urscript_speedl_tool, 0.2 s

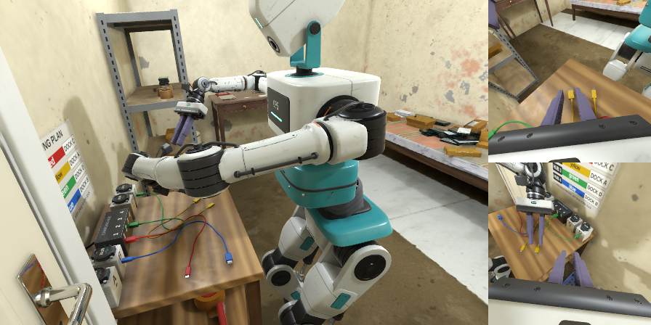R -284 329 957, -38 71 -60, -84 0 54, 19. L -219 459 791, 34 70 63, 88 0 -48, 30. Base. Camera 511, -3 41 91, 100 7 0

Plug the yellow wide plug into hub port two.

speedl(in_tool([0.000, 0.000, 0.000, 0.00, 0.00, 0.00]), a=5) # right
rq_move(217) # right
speedl(in_tool([-0.034, 0.003, 0.077, 0.00, 0.00, 0.00]), a=5) # left
rq_move(196) # left
set_base([0.000, 0.000, 0.00])
